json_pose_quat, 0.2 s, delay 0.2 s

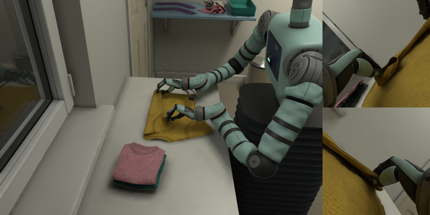R 550 -123 833, 72 0 -69, 69 0 72, 0, tips 14 34 104, 18 46 104, 4 40 106. L 491 91 841, 73 1 -68, -68 0 -73, 0, tips 11 -31 106, 16 -40 105, 5 -38 105. Base. Camera 450 1002 1542, 6 -81 -58, -100 -8 1
{"right": {"position": [0.550, -0.123, 0.833], "rotation": [0.277, 0.650, 0.651, 0.277], "gripper": 0.000, "thumb": [0.014, 0.034, 0.104], "index": [0.018, 0.046, 0.104], "middle": [0.004, 0.040, 0.106]}, "left": {"position": [0.491, 0.091, 0.841], "rotation": [0.284, -0.650, 0.647, -0.280], "gripper": 0.000, "thumb": [0.011, -0.031, 0.106], "index": [0.016, -0.040, 0.105], "middle": [0.005, -0.038, 0.105]}, "base": [0.000, 0.000, 0.000]}

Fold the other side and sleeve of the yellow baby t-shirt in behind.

{"right": {"position": [0.549, -0.123, 0.831], "rotation": [0.277, 0.650, 0.652, 0.276], "thumb": [0.015, 0.047, 0.098], "index": [0.017, 0.039, 0.101], "middle": [0.004, 0.034, 0.102]}, "left": {"position": [0.490, 0.091, 0.836], "thumb": [0.015, -0.054, 0.098], "index": [0.016, -0.029, 0.100], "middle": [0.004, -0.032, 0.102]}}
